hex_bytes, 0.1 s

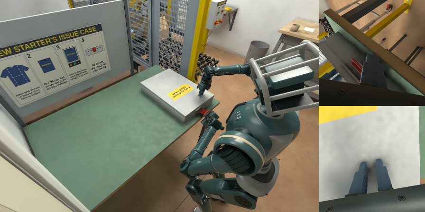R 331 815 963, -6 100 7, 73 0 68, 16. L 353 884 798, 4 57 82, -72 58 -37, 0. Base. Camera 907, 1 70 71, 100 -2 0

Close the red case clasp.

800800800800800800DA37E77F7804800800800FF3800800800
